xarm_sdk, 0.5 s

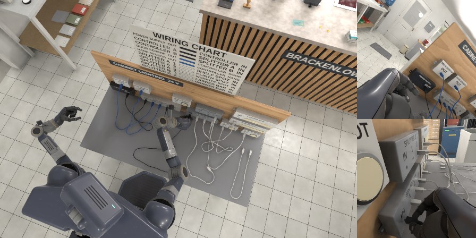R 627 -165 86, 64 -9 -76, -8 -100 5, 0, tips 14 38 123, 16 59 124, 7 46 63, -10 43 55, -22 42 51. L 399 446 181, 34 -93 -14, -94 -34 0, 19, tips 15 -23 124, 15 -71 125, 7 -43 74, -10 -40 66, -22 -39 59. Base. Camera 184 -248 1402, 30 10 -95, 33 -94 0
right.set_servo_cartesian([627.3, -165.0, 86.1, 176.3, -40.2, -2.1])
right.set_gripper_position(0)
right.move_thumb(14.1, 38.0, 122.7)
right.move_index(15.8, 59.1, 124.5)
right.move_middle(6.9, 45.6, 62.8)
right.move_ring(-10.1, 43.2, 55.4)
right.move_little(-22.5, 42.3, 51.0)
left.set_servo_cartesian([399.1, 446.1, 180.8, -178.5, -82.1, -71.3])
left.set_gripper_position(170)
left.move_thumb(14.6, -23.0, 124.0)
left.move_index(15.2, -70.9, 125.4)
left.move_middle(6.7, -43.4, 73.8)
left.move_ring(-9.9, -40.4, 65.8)
left.move_little(-21.6, -39.5, 59.0)
base.move(0.0, 0.0, 0.0)

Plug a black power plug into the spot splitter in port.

right.set_servo_cartesian([636.3, -163.0, 84.5, 176.5, -40.6, -1.8])
right.move_thumb(21.9, 68.3, 107.0)
right.move_index(22.8, 27.7, 107.3)
right.move_middle(6.9, 45.6, 62.9)
right.move_ring(-10.7, 43.0, 55.7)
right.move_little(-22.1, 42.2, 51.3)
left.set_servo_cartesian([400.8, 446.1, 180.1, -179.3, -82.1, -70.5])
left.set_gripper_position(172)
left.move_thumb(14.7, -23.0, 124.0)
left.move_index(15.1, -70.7, 125.4)
left.move_middle(6.6, -43.5, 74.0)
left.move_ring(-9.9, -40.4, 65.9)
left.move_little(-21.7, -39.3, 58.4)
base.move(-0.1, -0.1, 0.0)
